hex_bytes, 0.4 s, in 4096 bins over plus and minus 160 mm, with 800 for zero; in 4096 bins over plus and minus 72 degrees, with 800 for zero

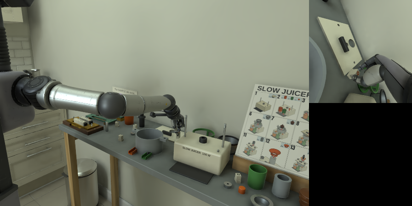R 125 431 978, 19 98 -8, 43 -1 90, 5, tips 13 26 104, 13 51 105, 5 37 57, -8 34 50. Base. Camera 1331, 1 28 96, 100 -2 0

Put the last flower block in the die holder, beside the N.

CB48335A3734818521FFF80080080080080080080280F7D080180D7DC800800800
